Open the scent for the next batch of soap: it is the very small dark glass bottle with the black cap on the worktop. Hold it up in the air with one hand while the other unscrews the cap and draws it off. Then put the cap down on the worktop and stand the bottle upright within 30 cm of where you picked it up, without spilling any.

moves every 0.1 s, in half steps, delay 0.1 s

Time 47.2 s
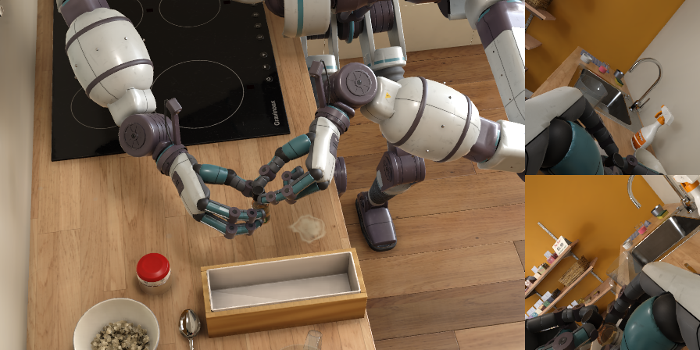C551 R494815486597523487487499401024t521538652i530582655m505583655e401763614 L498805486414536463460499592003t519457651i524422655m509444579e639835530

L495502502501476498500
hold
Rm501487494
R504498500
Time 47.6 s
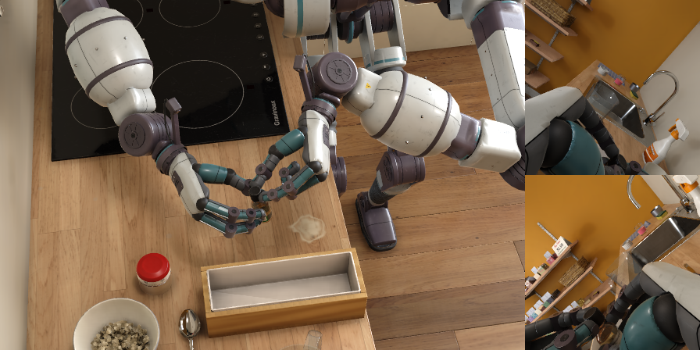C551 R494815486596523486486499401023t523537652i530582655m505580654e401763614 L498805487420536452449500586002t521457652i525425655m509444579e631834528

R502498501t504532489i499475491m501488495 L497502501t506476491i504527489
Rt503528491i499477492m501490496 Lt502492498i501509497
Rt503526492i500479493 Lt500501500i500499500
Rt503525492m501491496
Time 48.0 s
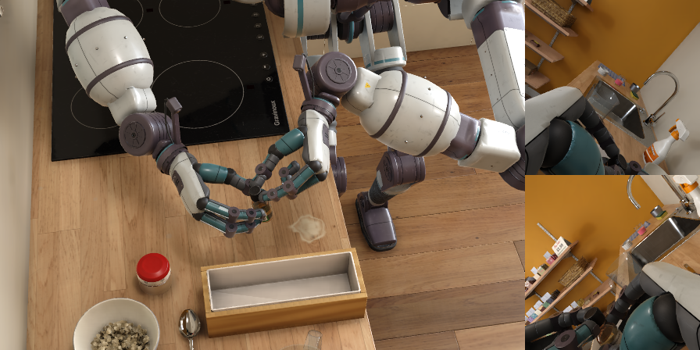C551 R494815486596522486486499401023t523537653i529582655m506580654e401763614 L498805487420536452448500586003t521458652i525424655m509444579e630834528

Rt503523492i500480493m501492496
Rt502523493 Lt501501500i500500499
Rt502522494i499481494m500492497 Lt501503500i500498500
Lt501508500i499494499m500501504
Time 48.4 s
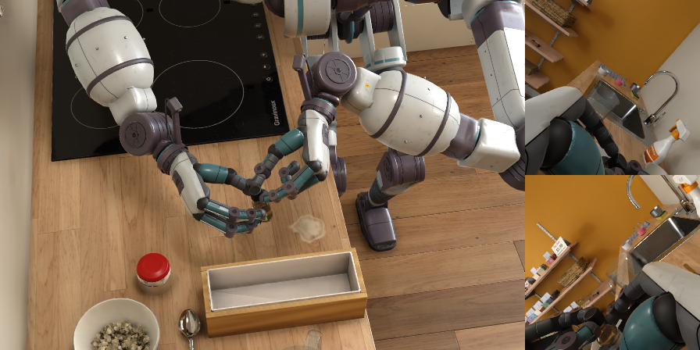C551 R494815486596522486486499401024t523537653i529582655m506580653e401763614 L498805487420536452448500586006t521459652i525422655m509444579e630834528

Lt500514501i497489500m500501508
Rt502522493i500482494m501494497 Lt500514501i497488500m500502509
Rm501494498 Lt500509501i498493500m500500509
Rt501522493 Lt500503500m500500506
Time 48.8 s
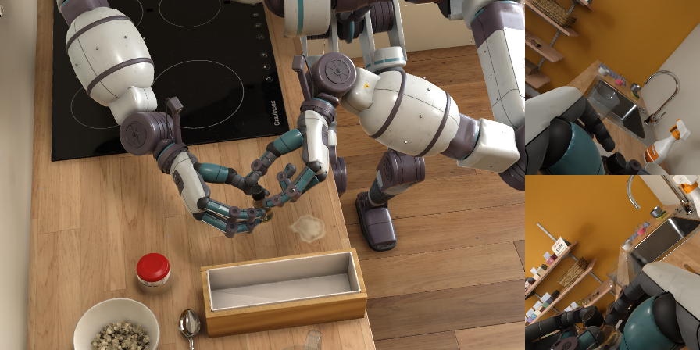C551 R494815486596523486486499401024t523536653i530581655m506579653e401763614 L498806487420536452448500585026t521474653i522409655m509446588e630834528

Lm500499504
hold
hold
Lt500500501
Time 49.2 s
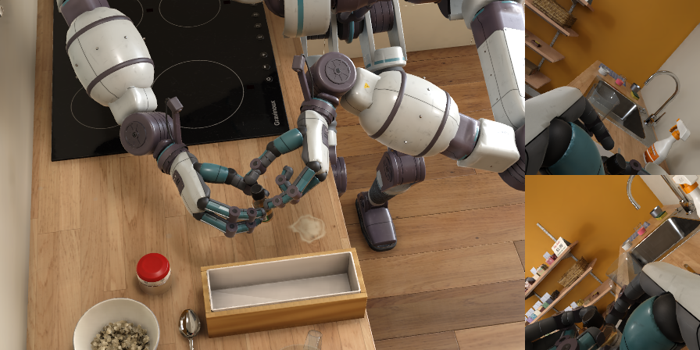C551 R494815486596523486486499401024t522536653i530581655m506580653e401763614 L498806487420536452448500585026t521474653i522409654m509446592e630834528

hold
R500502500 L502498501
R499508502 L513490505499506502500m500500501e522496504
R496518505499498502500 L524480511499514504500e544498508
R494524511500498504500 L534474513500520506500e562504512
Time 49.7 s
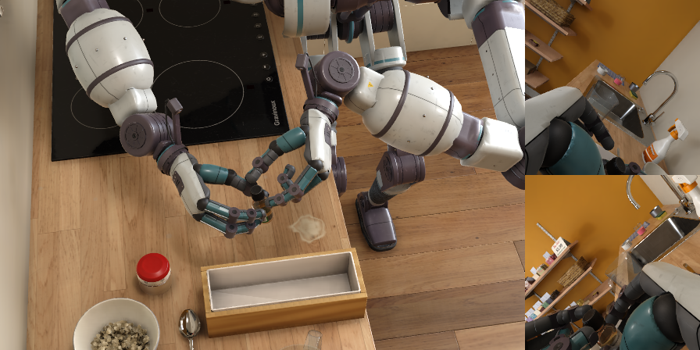C551 R494816486596523486486499401024t522536653i530581655m506580653e401764614 L499804487419535454450500587026t521474654i522409654m509446593e631833528

R490530515500498504500 L538474512499524508500e568512517
R485532522500496506500 L538476508498528510500e577516522
R481536529499496508500 L534482500498532510500e578520527
R477538534501496509500 L529488490498534512500e574522530
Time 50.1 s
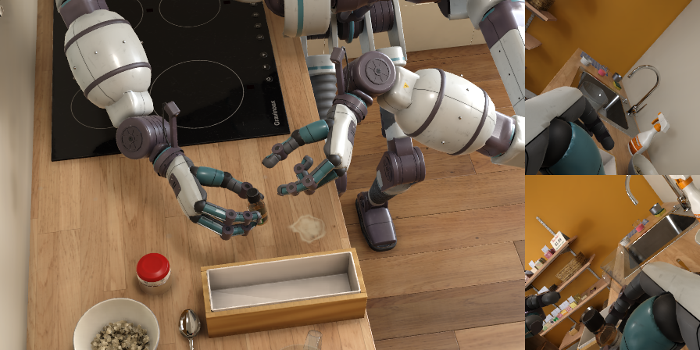C551 R490824491595527488488498401024t522536653i530581655m506580653e401762616 L507798490409530472470498595026t521474654i522409654m509446593e649836532

R476538536501494509500 L527496484498534512500e570518530
R477538534501494509500 L526498482498534512500e564512528
R481540529501496509500 L524498481498534510500e559504526
R485540522500496506500 L521498482498532510500e554492522
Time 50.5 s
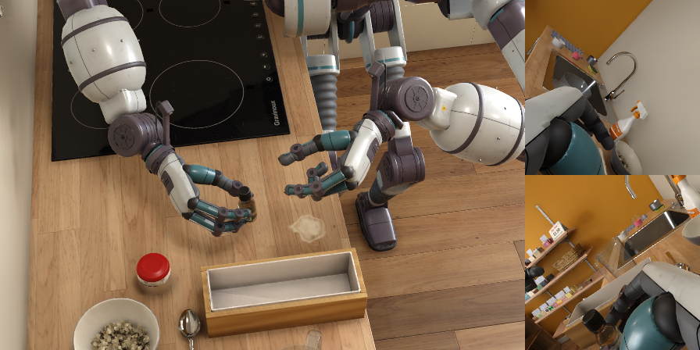C551 R486831498594533491491498400024t522536653i530581655m506580653e402759618 L511798488403523492491498600026t521474654i522409654m509446593e660838537

R488540515500496504500 L521498484498530510500
R492538510 L519500484500526511500
R496532505 L517498483499524508500
R499528502 L513500488500520506500
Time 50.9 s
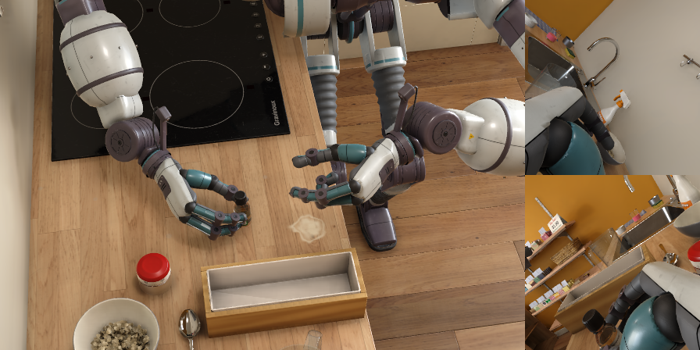C551 R484840501593535493493498400024t522536653i530581655m506580653e401761618 L516797486402516514513499599026t521474654i522409654m509446593e671834541

R500524500 L510498491500516506500e524462505
R500518500 L507498492500514506500e518464503
R500512500 L507498492499510504500
Rt500522493m500494498 L506500496
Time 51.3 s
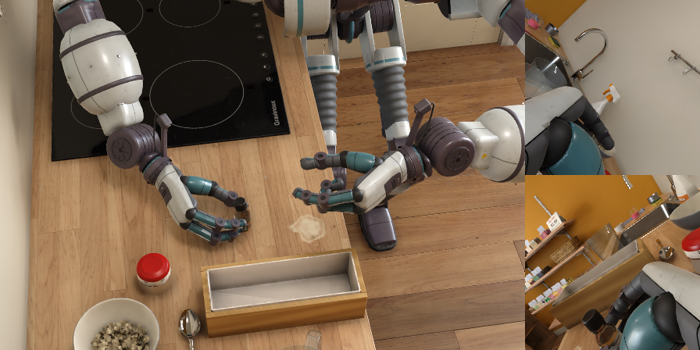C551 R484844501593535493493498400024t522536653i530581655m506580653e400765617 L517796484404512523524500597026t521474654i522409654m509446593e675827542

L503500499500502500500
hold
hold
Rt501517496i500488497m500496499
